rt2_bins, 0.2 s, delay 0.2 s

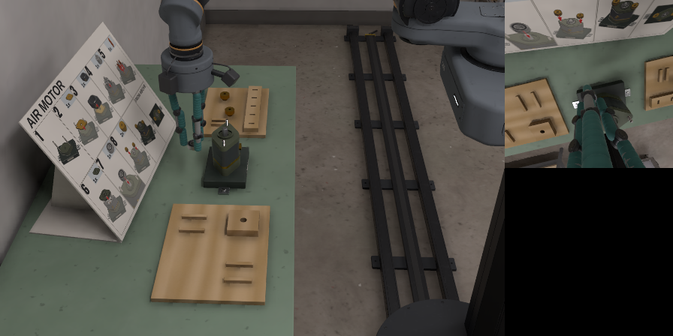R 655 7 93, 0 0 -100, 49 -87 0, 26. Base. Camera 457 1156 874, 5 -80 -60, -100 -5 -2

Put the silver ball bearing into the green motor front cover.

0 114 122 134 129 128 128 219 128 128 128
